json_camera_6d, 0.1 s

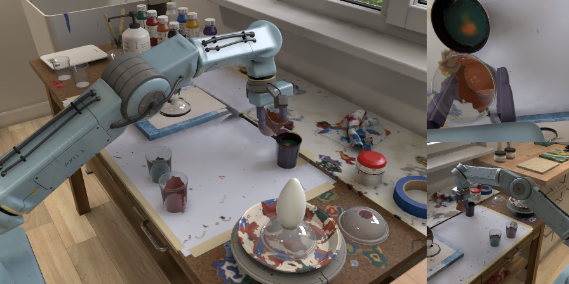R 121 -44 1016, 10 90 43, -84 31 -45, 54. Base. Camera 604, -2 -84 -54
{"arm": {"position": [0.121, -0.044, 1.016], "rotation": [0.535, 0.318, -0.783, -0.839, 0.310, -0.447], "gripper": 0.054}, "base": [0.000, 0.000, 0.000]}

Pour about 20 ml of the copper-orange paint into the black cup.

{"arm": {"position": [0.124, -0.052, 1.003], "rotation": [0.532, 0.297, -0.793, -0.839, 0.314, -0.445], "gripper": 0.049}, "base": [0.000, 0.000, 0.000]}
